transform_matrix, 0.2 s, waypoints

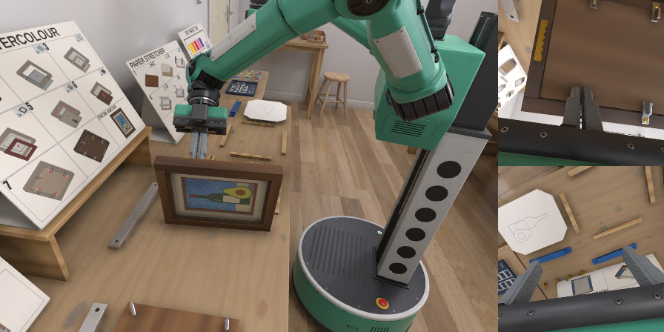R 579 9 1109, 0 0 -100, 0 100 0, 110. L 508 593 981, -24 71 -66, -94 -33 0, 3. Base. Camera 253 1063 1316, 24 -81 -54, -94 -33 7
right matrix: -1.000 0.000 -0.003 0.579 0.000 1.000 -0.002 0.009 0.003 -0.002 -1.000 1.109; gripper: 0.110
left matrix: 0.220 -0.944 -0.245 0.508 -0.627 -0.329 0.706 0.593 -0.747 -0.002 -0.665 0.981; gripper: 0.003
base: 0.000 0.000 0.000

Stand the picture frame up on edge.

right matrix: -1.000 0.000 -0.001 0.578 0.000 1.000 -0.001 0.008 0.001 -0.001 -1.000 1.109
left matrix: 0.171 -0.944 -0.284 0.519 -0.485 -0.331 0.809 0.560 -0.857 -0.001 -0.514 0.977; gripper: 0.000
base: 0.000 -0.001 0.000
